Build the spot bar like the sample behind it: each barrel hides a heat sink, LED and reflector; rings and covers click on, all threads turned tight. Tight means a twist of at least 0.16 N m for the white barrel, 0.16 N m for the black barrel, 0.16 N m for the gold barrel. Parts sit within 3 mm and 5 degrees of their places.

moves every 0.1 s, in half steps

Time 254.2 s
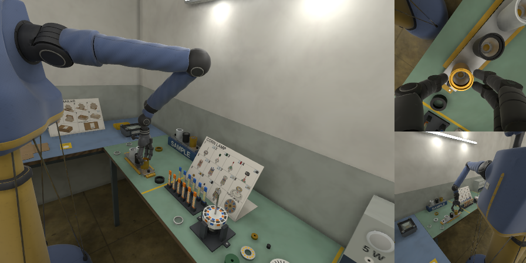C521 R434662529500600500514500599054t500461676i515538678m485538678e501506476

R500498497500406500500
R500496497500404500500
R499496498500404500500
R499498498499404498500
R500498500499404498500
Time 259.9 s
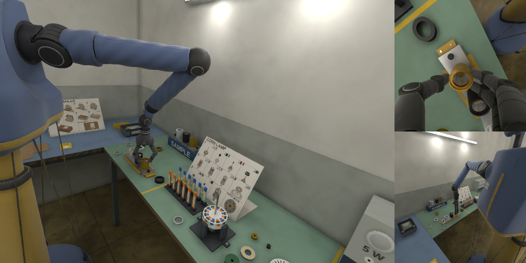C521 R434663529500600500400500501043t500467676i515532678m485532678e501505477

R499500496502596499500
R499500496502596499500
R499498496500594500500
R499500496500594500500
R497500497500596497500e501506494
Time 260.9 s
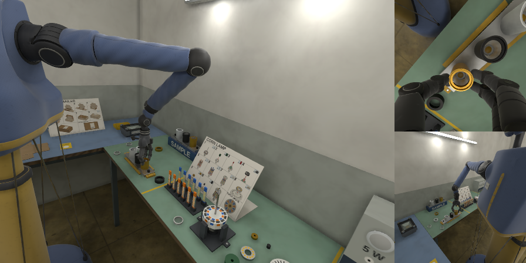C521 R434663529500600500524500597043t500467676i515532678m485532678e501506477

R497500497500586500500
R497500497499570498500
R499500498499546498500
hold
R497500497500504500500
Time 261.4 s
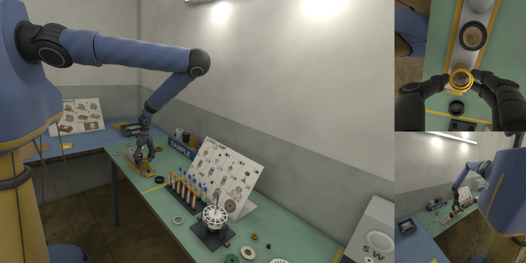C521 R434663529500600500564500577043t500467676i515532678m485532678e501506477

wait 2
Rt500515496i500488497m500488497
Rt500504499i500496499m500496499
Rt500499500i500501500m500501500
Rt500498500i500502500m500502500
Rt500497500i500503500m500503500
Rt500497500i500503500m500504500
R499498498i500503500m500503500
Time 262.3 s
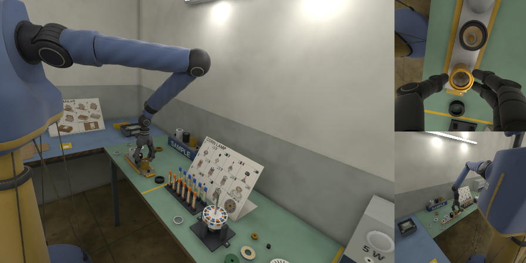C521 R434663529500600500564500577050t500463676i515536678m485536678e501506477

hold
R499496498500494500500t500499500
R497494497500472500500t500499500i500501500
R497492497500448500500
R499494496500426500500
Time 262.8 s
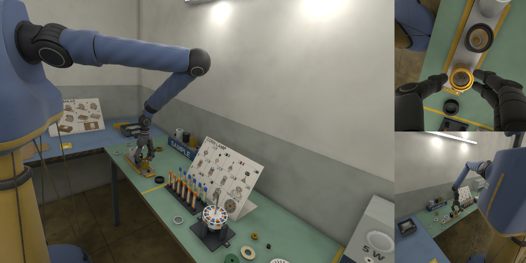C521 R434663529500600500547500588054t500461676i515538678m485537678e501506477

R500496497500412500500
R499498498500406500500
R499498498500404500500
R499498498500404500500
R500496500500406500500
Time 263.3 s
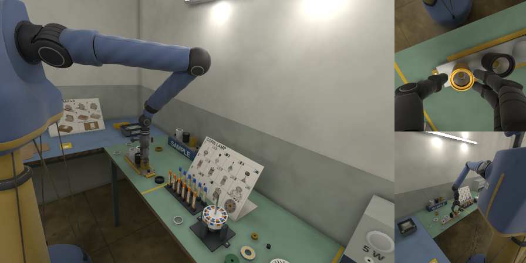C521 R434663528500600500463500593054t500461676i515538678m485538678e501505477

R500496500499406498500
R499498498499404498500
R497498500500404500500
R499498498500404500500
R499498498500404500500
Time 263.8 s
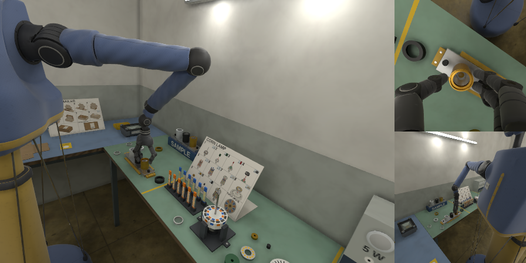C521 R435663529500600500404500529054t500461676i515538678m485538678e501505477

R498496501500404500500
R498496501500406500500
R497498500500406500500
R497498500500404500500
R497496500500404500500
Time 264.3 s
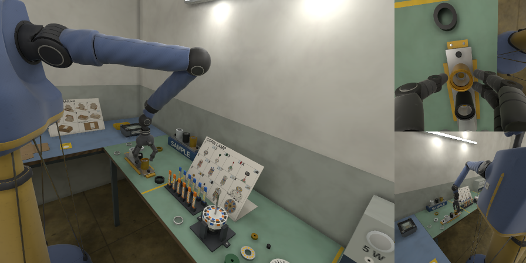C521 R434663529500600500418500443054t500461676i515538678m485538678e501505478

R497496500500404500500
R496498498500404500500
R496498498499404498500e502506493
R496498498499406498500
R497496500500398500500
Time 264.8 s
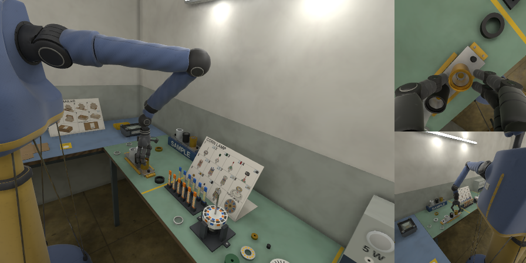C521 R434663529500600500492500400054t500461676i515538678m485538678e501506478

R497496497500400500500
R497498497500404500500
R496498498500404500500
R496496498500404500500
R497496497500406500500
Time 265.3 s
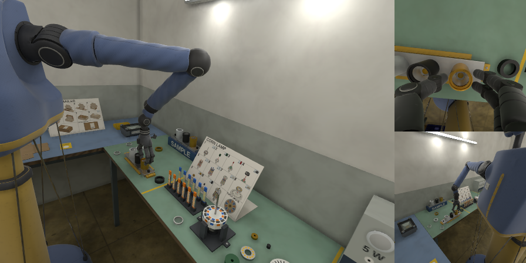C521 R434663529500600500574500433054t500461676i515538678m485538678e501506478

R497498497500416500500
R497498497500432500500t500501500i500499500m500499500
R497496497500458500500t500504500i500495500m500495500
R499496498500482500500
Rt500504500i500495500m500495500
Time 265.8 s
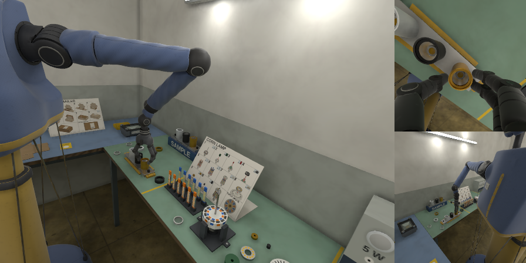C521 R434663529500600500598500479048t500464676i515534678m485534678e501506478

Rt500499500i500495500m500496500
Ri500500501m500495500
Rt500506499i500496499m500497499
Rt500516496i500491497m500492497
Rt500523493i500484495m500486496
Rm500485496
Rt500521494i500484496m500484496
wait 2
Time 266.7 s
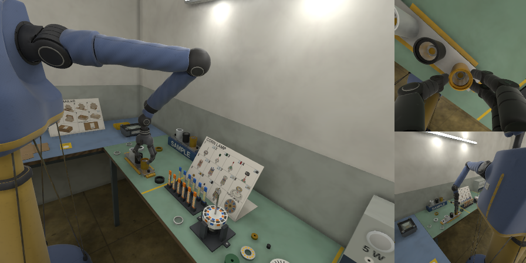C521 R434663529500600500598500479043t500466676i515531678m485531677e501506478

R499496498500524500500
R497498500500552500500
R497498500502574499500
R499498498502588499500
R500498500500594500500
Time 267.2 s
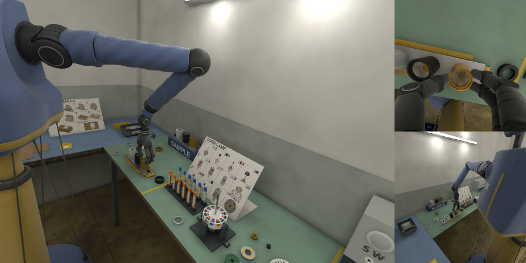C521 R434663529500600500569500428043t500466676i515531678m485531677e501506478

R500498500500596500500
R500498500502596499500
R502498499502596499500
R502498499500596500500
R502498499500596500500
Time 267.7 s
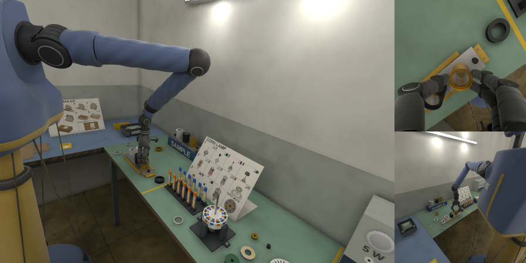C521 R434663529500600499486499401043t500466676i515531678m485531677e501506478

R502498499502596499500
R503498497502596499500
R502498496502596499500
R502500496502596499500
R502500496502596499500
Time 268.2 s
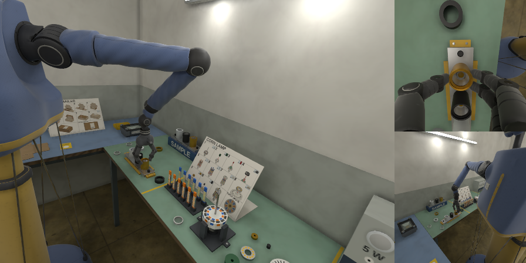C521 R434663529500600500414500450043t500466676i515532678m485531678e501505478

R502498496500594500500
R501500494500594500500
R501500494502596499500
R501500494502596499500
R499500496500596500500
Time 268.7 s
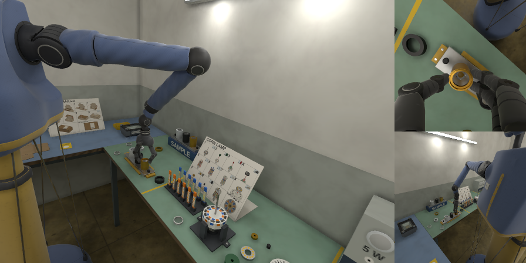C521 R434663529499600500407499536043t500466676i515532678m485531678e501505478

R499500496499596498500
R498500494499596498500
R498500494502596499500
R498500494502596499500
R498500494500596500500
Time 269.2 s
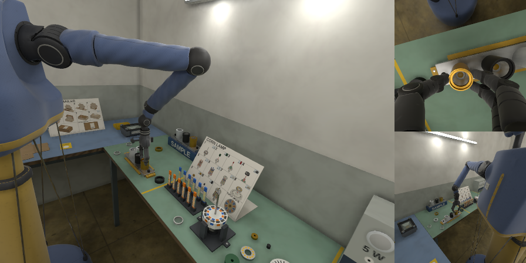C521 R434663529500600501470499595043t500467676i515532678m485531678e501505478

R496500495500596500500
R496500495500596500500
R496500495500594500500
R497502497500584500500
R497502497500570500500
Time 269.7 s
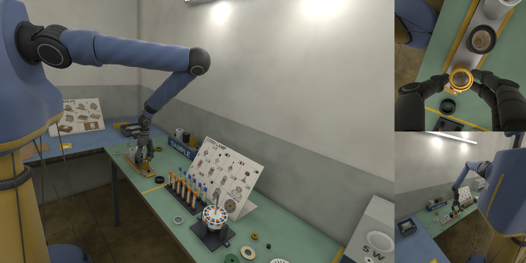C521 R434663529500600500551500586043t500466676i515532678m485531678e501505478

R497500497500546500500
R497500497500520500500
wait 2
Rt500515496i500488497m500489497
Rt500504499i500496499m500497499
Rt500499500i500501500m500501500
Rt500498500i500502500m500502500
Rt500497500i500503500m500503500
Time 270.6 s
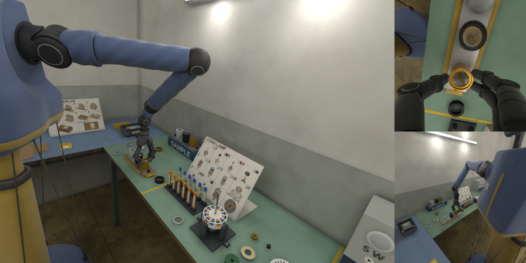C521 R434663529500600500564500577047t500464676i515534678m485533678e501505478

Rt500497500i500503500m500503500
hold
Ri500502500m500502500
R496498498500494500500m500502500
R497494497500472500500
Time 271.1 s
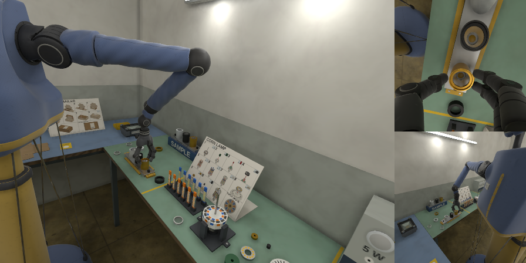C521 R434664528500600500560500580053t500462676i515537678m485537678e501506478

R500492497500446500500t500499500i500501500
R500494497500424500500
R499496498499412498500
R499498498499406498500
R499498498500406500500
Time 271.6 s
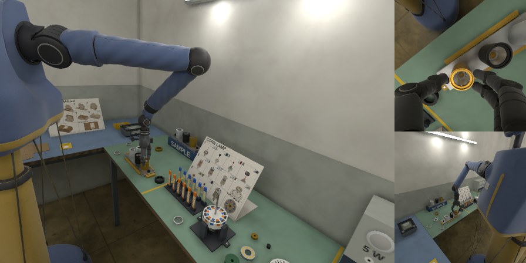C521 R434663528500600500488500599054t500461676i515538678m485537678e501505478

R499496498498406501500
R499496498500406500500
R500498500500406500500m500501500
R500498500499406498500
R500498500499406498500
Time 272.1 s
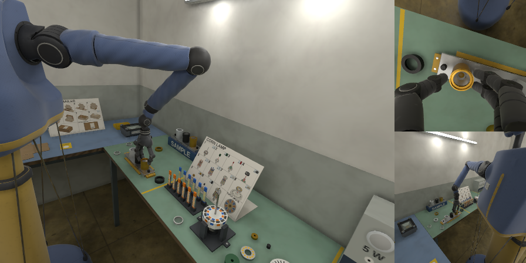C521 R435663529500600500415500553055t500461676i515538678m485538678e501504478

R497498500500406500500
R497496500500406500500
R499496498500406500500
R499498498500406500500
R497498500500406500500
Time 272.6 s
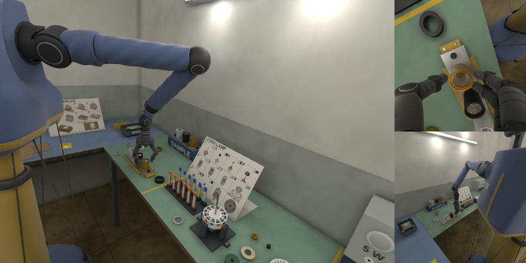C521 R435663529500600500405500468055t500461676i515538678m485538678e501504478

R497498500499404498500
R497496500499404498500
R497496500500406500500
R496498498500406500500
R496498498500406500500
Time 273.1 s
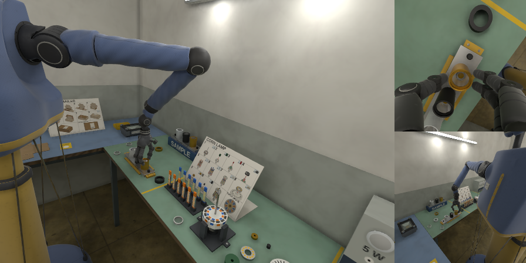C521 R434663529500600500466500406055t500461676i515538678m485538678e501504479

R496498498500406500500
R497496500500406500500
R497496500500406500500
R496498498500406500500
R496498495500406500500
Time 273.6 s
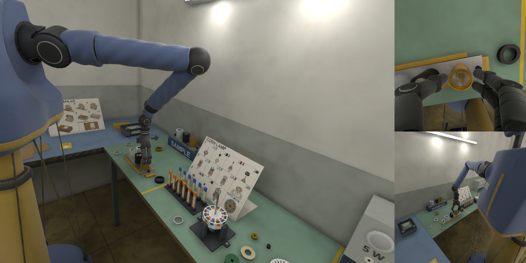C521 R434663529500600500551500414055t500461676i515538678m485538678e501505479

R497498497499406498500
R497496497499406498500
R497498497500406500500
R497498497500406500500e502498493
R497496497500410500500
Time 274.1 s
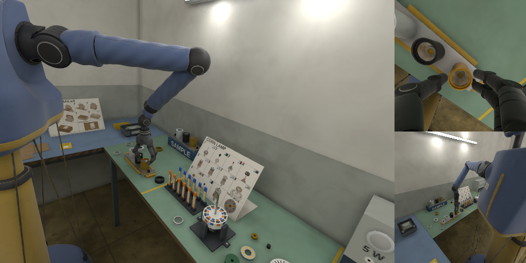C521 R434663529500600500599500484055t500461676i515538678m485538678e501505479

R497496500500422500500
R497498497500442500500t500504500i500495500m500496500
R497498497500472500500
Ri500495500m500496500
R499496498500500500500t500500501i500499500m500496500
Rt500499500m500496500
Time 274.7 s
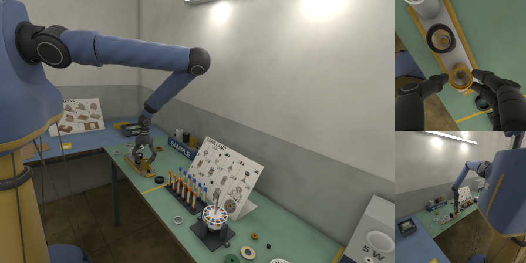C521 R434663529500600500598500519048t500464676i515534678m485534678e501505479

Rt500499500m500496500
Rt500501500m500501500
Rt500508499i500494499m500496499
Rt500516496i500488497m500489497
Rt500522493i500483495m500483495
Rm500484496
Rt500521494i500483496m500484496
hold
Rm500484496
hold
R497496500500508500500
R497498500500530500500
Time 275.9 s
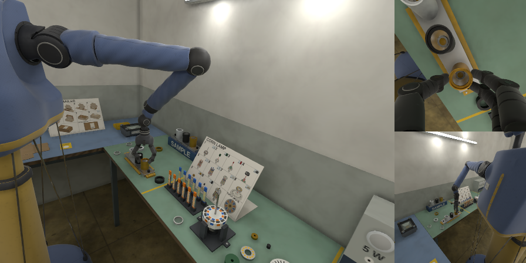C521 R434663529500600500599500513043t500466676i515532678m485531678e501505479

R497498500500554500500
R497498500500576500500
R497498500500588500500
R500498500502592499500
R500498500502594499500
